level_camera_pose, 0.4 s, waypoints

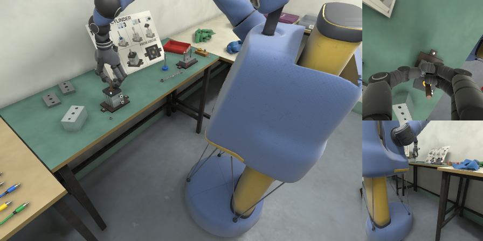R -302 529 790, -1 100 0, 95 1 -32, 1, tips 0 -14 159, 15 4 156, -15 14 160. Base. Camera 1420, 3 69 72, 100 -4 0
R425632447499600500595501468001t500500500i500500500m500500500 B500500500

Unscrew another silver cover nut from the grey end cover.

R423632448499600500589501546000t500513492i500497499m500488494
